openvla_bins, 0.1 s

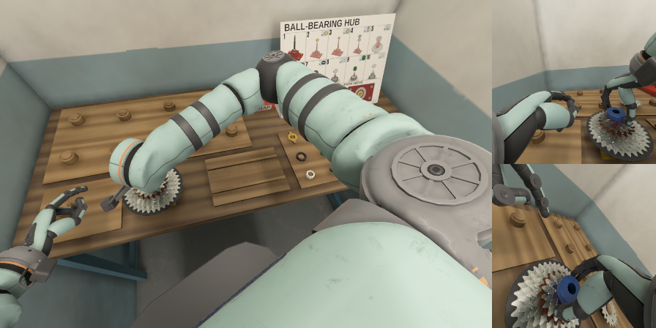R -246 37 526, -5 54 84, -61 -68 40, 54, tips 13 6 104, 18 72 105, 3 72 105. L -316 100 439, 42 -6 90, 60 77 -23, 0, tips 28 -65 80, 24 -92 101, 4 -34 54. Base. Camera 577, 5 -54 -84

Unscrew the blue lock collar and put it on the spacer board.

128 128 128 128 128 128 172 128 128 128 128 128 128 128 128 128 128 128 128 128 128 128 0 128 128 128 128 128 128 128 128 128 128 128 128
